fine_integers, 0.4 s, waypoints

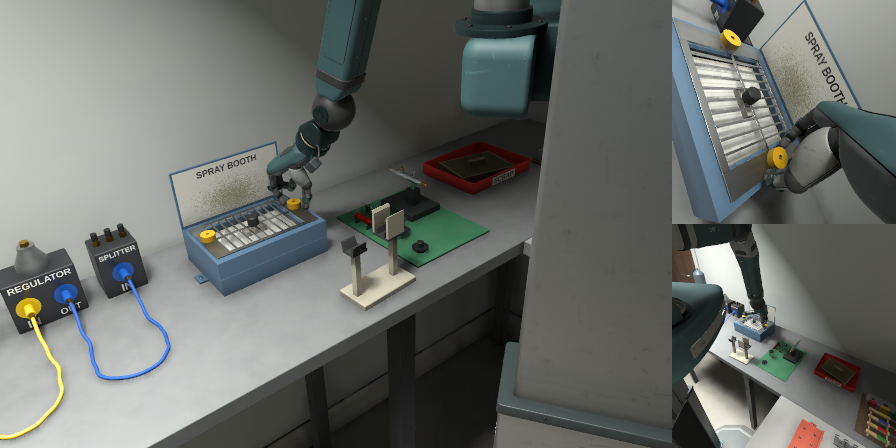R 228 575 90, 16 -1 -99, 9 100 1, 22, tips 15 21 124, 15 73 125, 6 43 74. Camera -653 119 590, 80 33 -49, 35 -93 -7
22800,57492,8968,1366,29809,-18,2184,1459,2125,12444,1519,7276,12517,627,4343,7403

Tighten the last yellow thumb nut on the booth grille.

22775,57451,8909,-2597,27418,595,1386,1559,2726,12443,1519,6875,12517,620,4309,7316
